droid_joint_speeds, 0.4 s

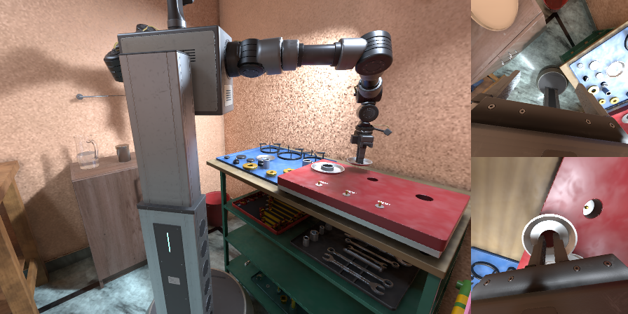R joints 67 95 -100 86 -57 4 -7, 255 -712 121, 0 0 -100, -100 2 0, 16. L joints 120 17 -118 84 -74 30 154, 584 187 392, 0 0 -100, 0 -100 0, 110. Torso joints 889. Base. Camera -748 -377 436, 93 21 -30, 21 -98 -2

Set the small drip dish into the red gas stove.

[0.00, 0.00, 0.00, 0.00, 0.00, 0.00, 0.00, 0.82, 0.00, 0.00, 0.00, 0.00, 0.00, 0.00, 0.00, 0.00, 0.000, 0.000, 0.000, -0.126]
